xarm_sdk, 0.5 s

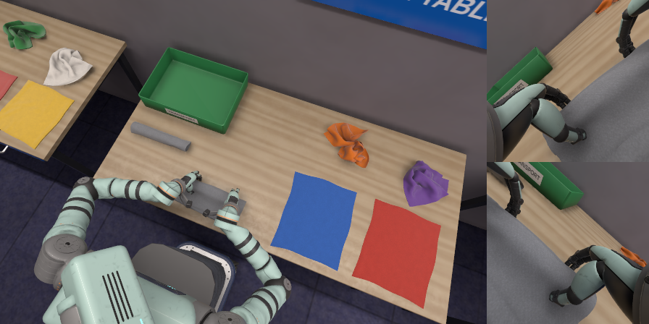R 437 -71 26, 0 14 -99, 100 1 0, 50, tips 13 8 104, 18 71 105, 3 71 105. L 442 89 26, 1 -14 -99, -100 0 -1, 50, tips 13 -8 105, 18 -70 105, 3 -70 105. Base. Camera 247 -209 1122, 31 13 -94, 39 -92 0
right.set_servo_cartesian([437.4, -71.1, 25.7, 179.9, -8.0, 90.4])
right.set_gripper_position(529)
right.move_thumb(12.8, 7.9, 104.3)
right.move_index(17.9, 70.6, 105.1)
right.move_middle(3.2, 70.8, 105.5)
left.set_servo_cartesian([441.9, 88.8, 26.1, -179.7, -8.0, -90.3])
left.set_gripper_position(525)
left.move_thumb(12.5, -7.9, 104.5)
left.move_index(17.8, -70.1, 105.4)
left.move_middle(3.4, -70.4, 105.4)
base.move(0.0, 0.0, 0.0)

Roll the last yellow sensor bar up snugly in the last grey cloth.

right.set_servo_cartesian([437.4, -71.1, 23.3, 179.9, -8.1, 90.4])
right.set_gripper_position(416)
right.move_thumb(12.8, 13.9, 104.3)
right.move_index(17.9, 65.7, 105.1)
right.move_middle(3.2, 65.8, 105.4)
left.set_servo_cartesian([441.7, 89.5, 24.0, -179.6, -8.0, -90.2])
left.set_gripper_position(411)
left.move_thumb(12.5, -13.9, 104.5)
left.move_index(17.8, -65.1, 105.4)
left.move_middle(3.3, -65.4, 105.4)
base.move(0.0, -0.1, 0.0)
